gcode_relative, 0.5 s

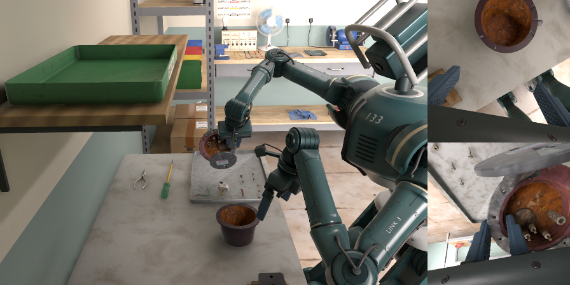R 436 -316 152, -2 -59 -81, 100 2 -3, 23. L 371 100 156, 22 -21 -95, -69 -73 0, 110. Base. Camera 568 956 703, -4 -92 -39, -100 5 -1

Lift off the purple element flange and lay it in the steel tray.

T1 G91 G1 X4.9 Y-53.6 Z-47.4 A-5.2 B2.0 C5.6 S0.0
T2 G91 G1 X-5.0 Y23.8 Z40.2 A5.8 B2.5 C-25.8 S109.7
